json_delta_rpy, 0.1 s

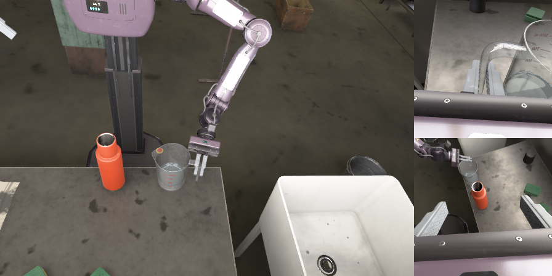R 496 -183 541, 17 71 -68, 97 -24 -1, 110. L 522 308 97, 90 -22 -37, -23 -97 3, 10. Camera 1054 153 944, -62 18 -76, 10 98 15

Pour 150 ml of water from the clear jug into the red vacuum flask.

{"left": {"position": {"x": -0.3, "y": 0.5, "z": -3.5}, "grip": 0.00}}
